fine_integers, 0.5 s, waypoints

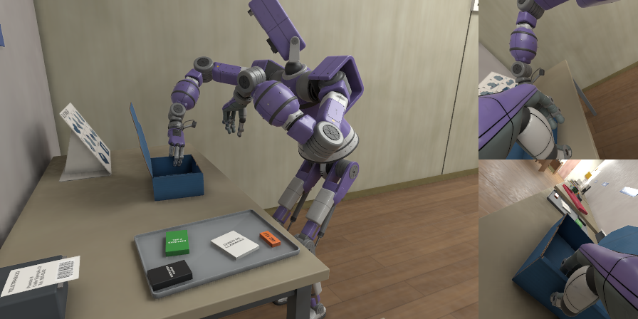R 545 -196 850, 22 1 -98, 30 95 8, 4, tips 15 41 122, 23 60 124, 6 60 125, -11 43 55. L 408 39 1003, 0 -8 -100, 0 100 -8, 34, tips 15 -22 124, 24 -72 125, 6 -71 126, -10 -40 66. Base. Camera 1020 979 1230, -53 -80 -29, -83 56 -1
54515,-19565,85037,4547,28891,669,380,1463,4098,12214,2328,5975,12362,623,5980,12481,-1078,4296,5550,40830,3901,100250,-42,-31351,1310,3441,1517,-2212,12416,2357,-7158,12486,598,-7149,12554,-1038,-4001,6566,0,0,0

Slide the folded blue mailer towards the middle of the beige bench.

55533,-19336,84949,4577,28870,672,0,1452,4225,12174,2318,5903,12328,611,5892,12445,-1080,4293,5545,40862,3904,100220,-41,-31342,1318,3451,1551,-2257,12450,2364,-7105,12493,601,-7166,12560,-1038,-4000,6575,-5,16,4
